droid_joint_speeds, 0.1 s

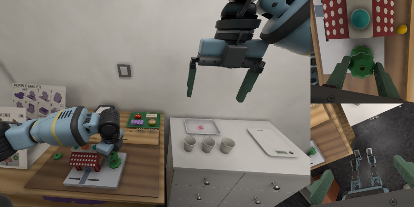R joints 127 18 -72 85 -69 115 -105, 426 -73 441, 0 0 -100, 0 -100 0, 110. L joints 89 53 -84 118 73 -98 147, 407 276 104, 2 18 -98, 99 -12 -1, 45. Torso joints 486. Base. Camera 142 19 579, 82 18 -54, 21 -98 0

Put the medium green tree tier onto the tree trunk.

[0.00, 0.00, 0.00, 0.00, 0.00, 0.00, 0.00, 0.00, -0.04, 0.00, -0.02, -0.01, -0.05, 0.04, 0.00, 0.64, 0.000, 0.000, 0.000, 0.00]
